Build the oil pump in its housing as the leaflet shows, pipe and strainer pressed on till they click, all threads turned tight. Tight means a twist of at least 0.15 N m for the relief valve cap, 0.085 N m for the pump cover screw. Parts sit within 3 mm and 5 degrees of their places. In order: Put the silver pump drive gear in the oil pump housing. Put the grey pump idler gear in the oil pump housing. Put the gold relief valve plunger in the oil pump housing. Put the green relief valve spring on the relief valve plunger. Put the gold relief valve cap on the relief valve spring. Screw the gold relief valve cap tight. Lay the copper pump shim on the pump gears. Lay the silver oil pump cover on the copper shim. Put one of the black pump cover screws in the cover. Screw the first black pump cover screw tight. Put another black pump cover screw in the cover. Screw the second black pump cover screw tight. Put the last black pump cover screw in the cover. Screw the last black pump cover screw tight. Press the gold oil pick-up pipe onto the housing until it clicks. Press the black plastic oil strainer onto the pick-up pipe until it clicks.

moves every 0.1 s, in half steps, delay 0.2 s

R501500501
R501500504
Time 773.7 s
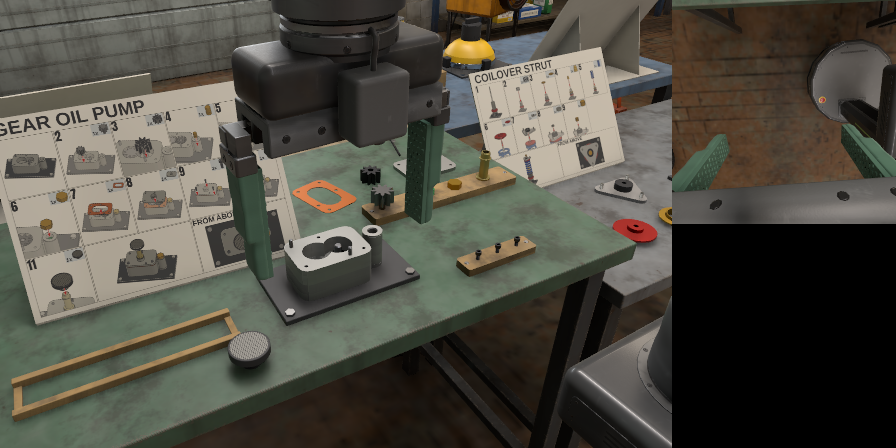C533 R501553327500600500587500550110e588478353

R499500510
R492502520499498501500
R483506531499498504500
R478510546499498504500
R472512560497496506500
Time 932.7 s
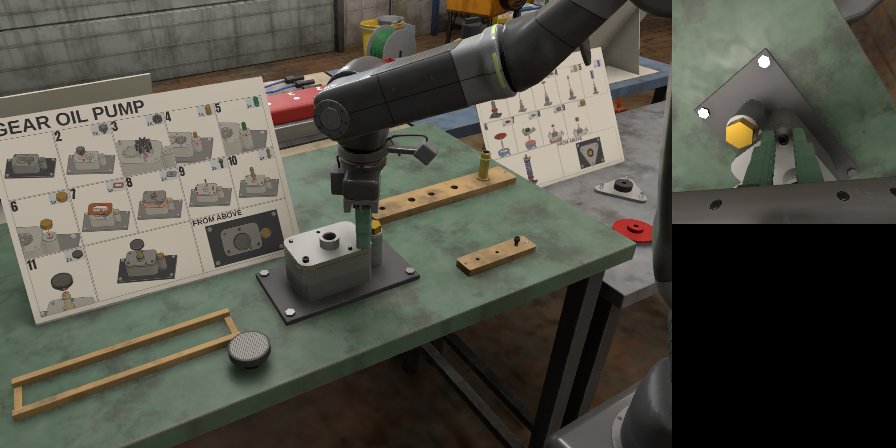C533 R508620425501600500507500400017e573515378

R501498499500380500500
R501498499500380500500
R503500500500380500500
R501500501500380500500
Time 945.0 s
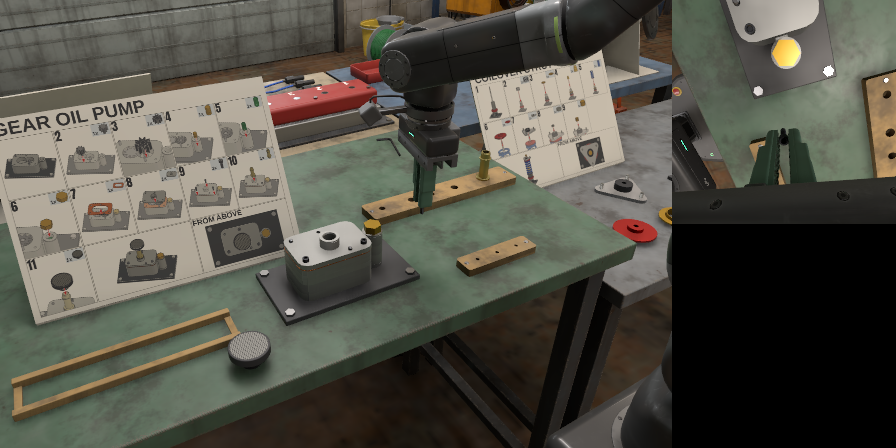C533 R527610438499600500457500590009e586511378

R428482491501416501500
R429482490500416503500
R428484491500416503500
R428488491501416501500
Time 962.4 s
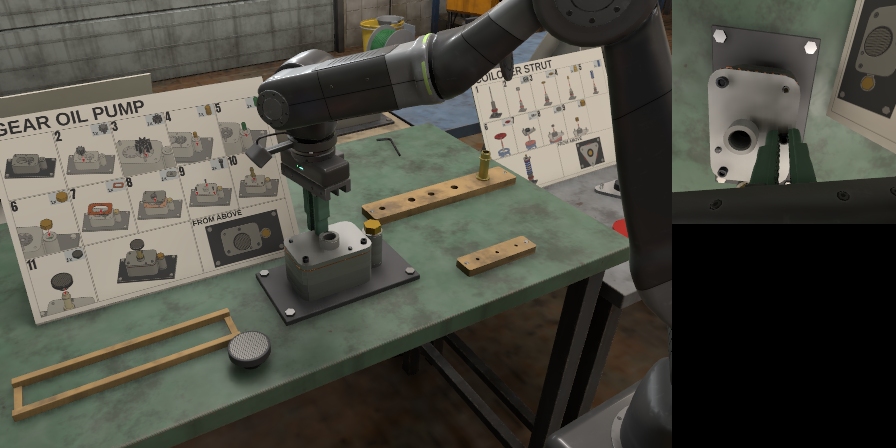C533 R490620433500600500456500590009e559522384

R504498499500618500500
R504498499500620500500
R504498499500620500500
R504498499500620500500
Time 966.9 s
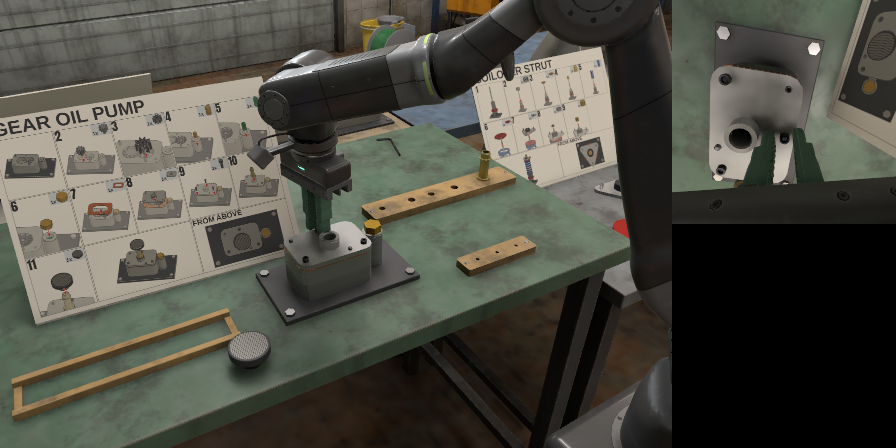C533 R490620433500600500419500559017e559522384

R501498499500382500500
R501498499500382500500
R503498500500380500500
R503498500500388500483
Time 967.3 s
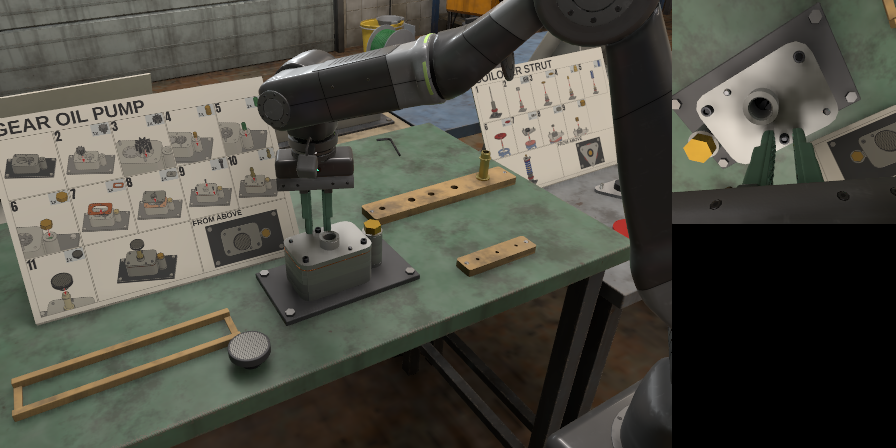C533 R490620433500600500403500475017e559522384

R503498500500430500500
R501498499500474500500
hold
hold
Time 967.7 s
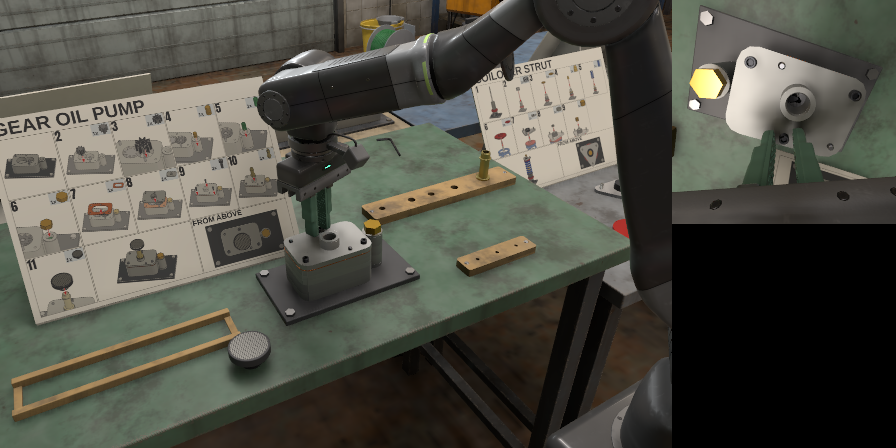C533 R490620433500600500438500422017e559522384

hold
R504500499499508501500
R504500499499550501500
R504500499500594500500
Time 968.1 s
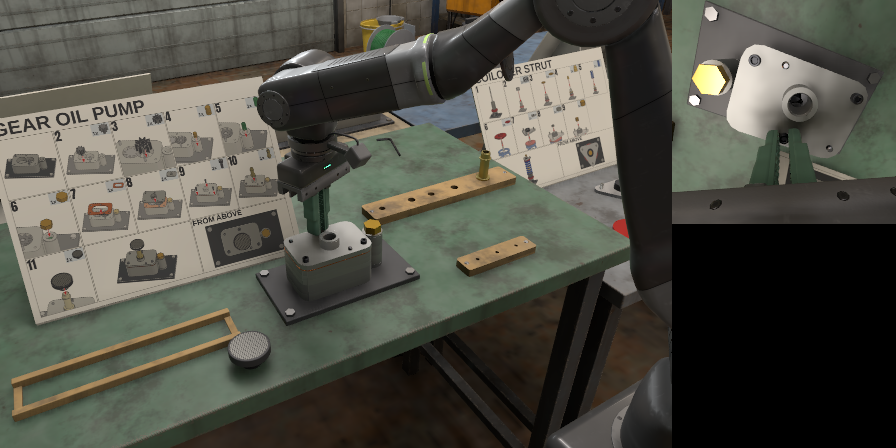C533 R490620433500600500438500422009e559522384

R504500499500616500500
R504500499500618500500
R503500497500620500500
R503500497500620500500
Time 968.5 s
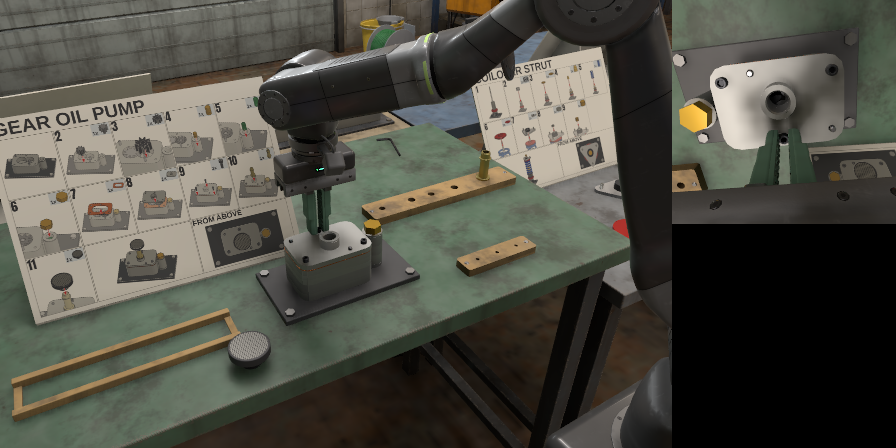C533 R490620433500600500405500468009e559522384

R504500499500620500500
R504500499500620500500
R504500499500620500500
R504500499500620500500
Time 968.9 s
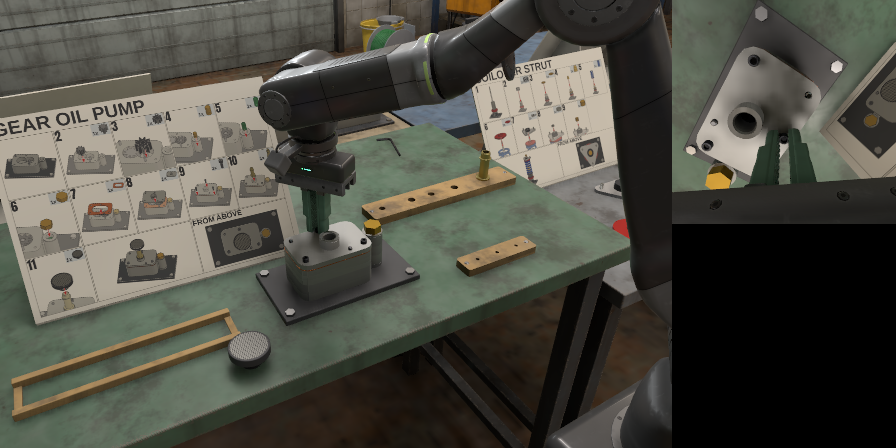C533 R490620433500600501422500562009e559522384

R504500499500620500500
R504500499499620501500
R504500499499620501500
R504500499500620500500
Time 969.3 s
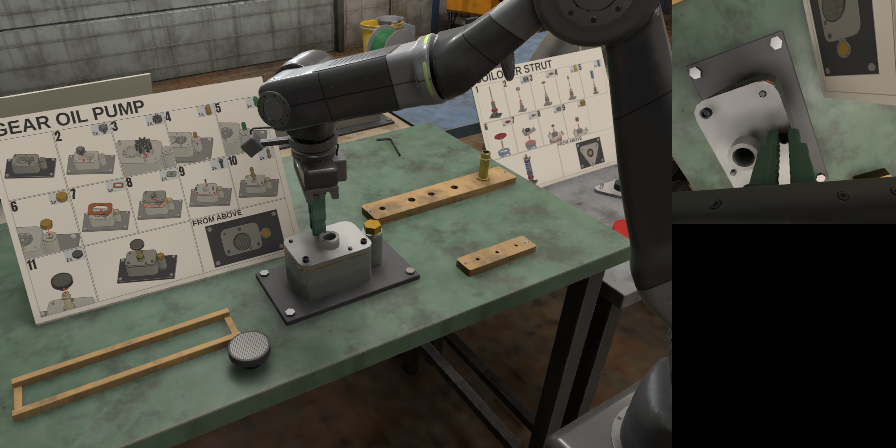C533 R490620433500600501499499600009e559522384

R504500499499618499500
R503500497500618500500
R503500500500620500500
R503500500500620500500
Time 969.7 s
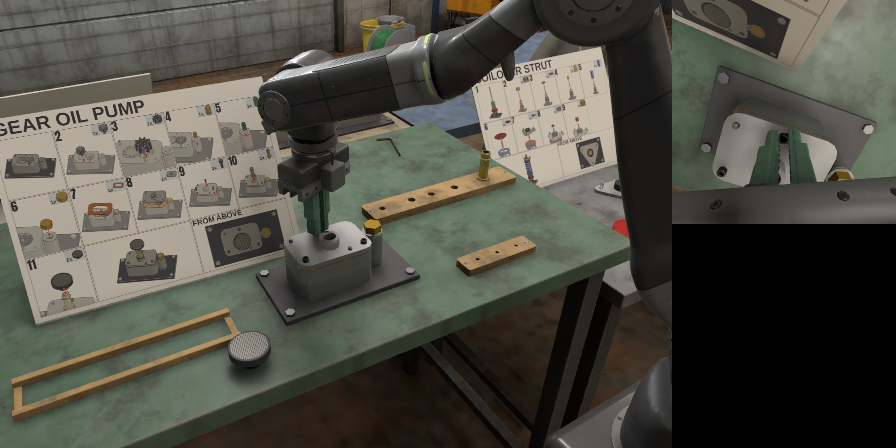C533 R490620433500600500577500564009e559522384

R503500500500620500500
R503500500501620501500
R503500500501620501500
R503500500500620500500
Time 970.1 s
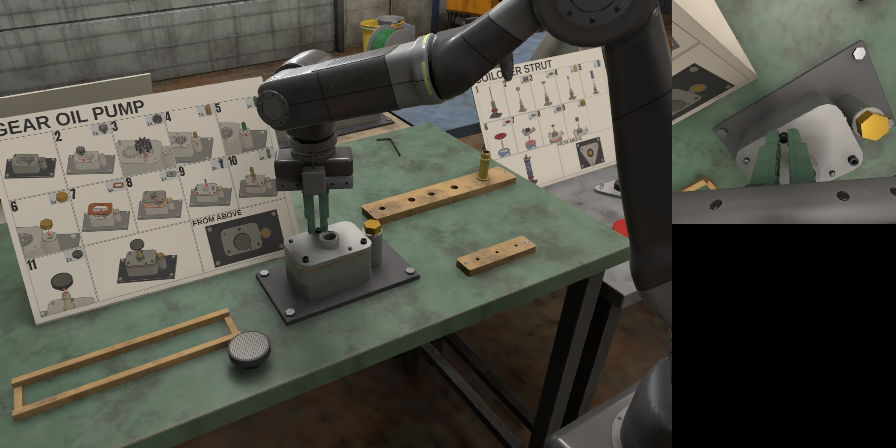C533 R490620433501600500598499480008e559522384

R503500500500620500500
R504500499500620500500
R504500499500620500500
R504500499500612500500
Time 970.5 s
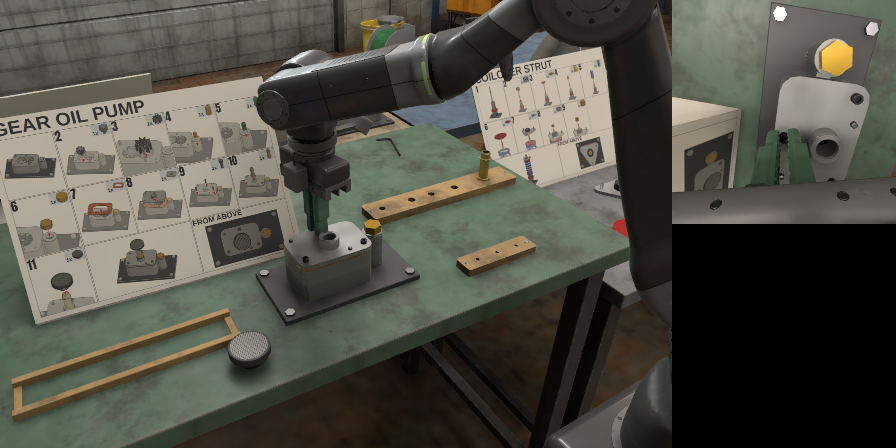C533 R490620433500600500546500411008e559522385

R504500499500570500500
R504500499500526500500
hold
hold
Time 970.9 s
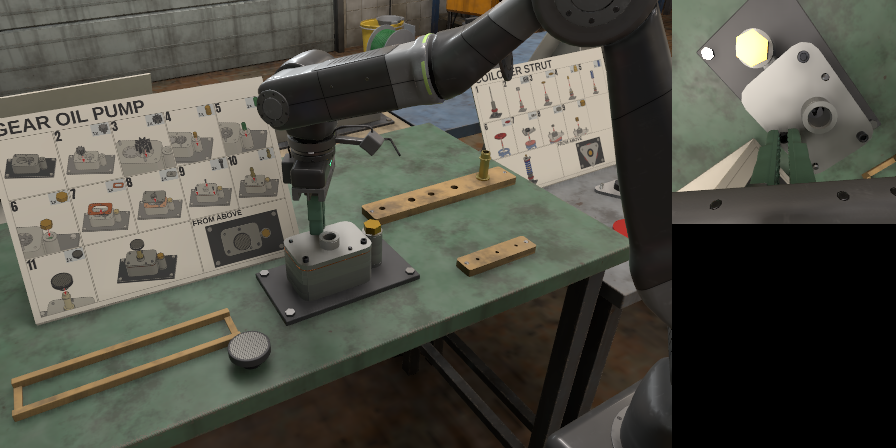C533 R490620433500600500484500401008e559522385

R504500499500498500510
R504500499500498500509
hold
hold
hold
